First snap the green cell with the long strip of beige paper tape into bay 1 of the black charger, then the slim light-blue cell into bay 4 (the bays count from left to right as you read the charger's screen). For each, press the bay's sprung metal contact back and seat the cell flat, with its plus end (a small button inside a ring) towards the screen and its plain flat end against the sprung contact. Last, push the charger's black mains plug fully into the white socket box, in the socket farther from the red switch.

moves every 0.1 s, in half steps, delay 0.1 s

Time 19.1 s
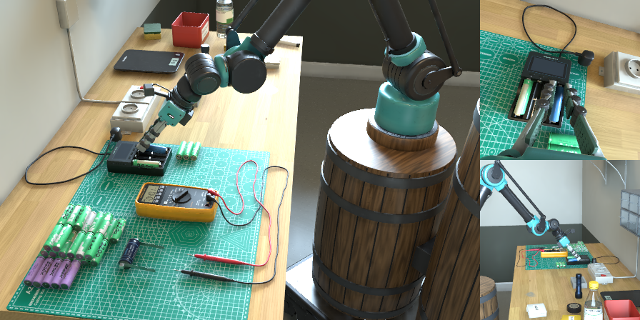C534 R439696552440579507511500599017

R504504500
R504502500
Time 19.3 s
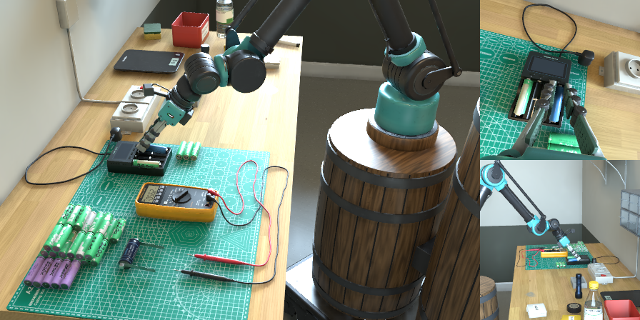C534 R439696552440580507511500599017

hold
hold
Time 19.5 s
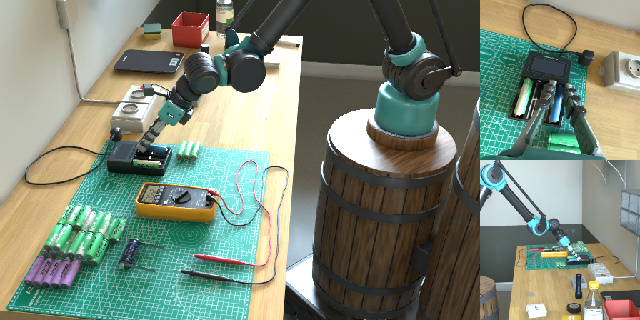C534 R439696552440580507511500599017

R502496501500500500500
hold
hold
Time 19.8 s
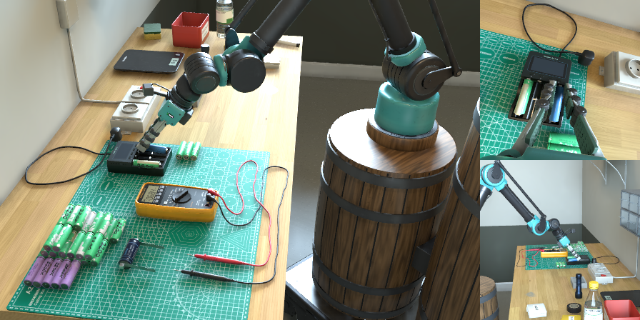C534 R439695552440580507511500599017

hold
R503498499500500500510
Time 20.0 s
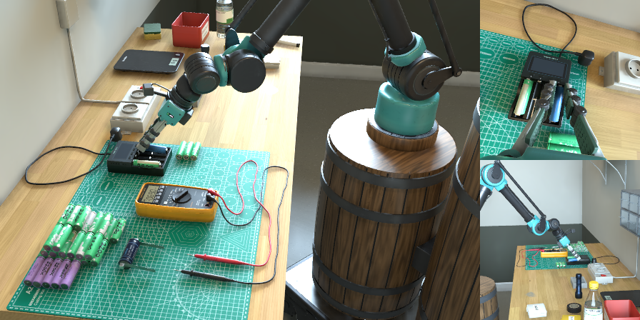C534 R439695552440580507511500599017

R503498499500500500509
hold
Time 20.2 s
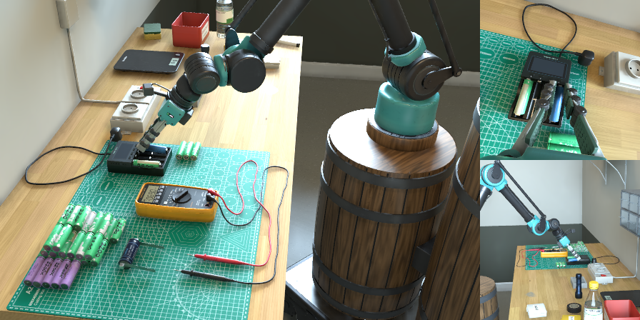C534 R439695552440580507511500599017

hold
hold
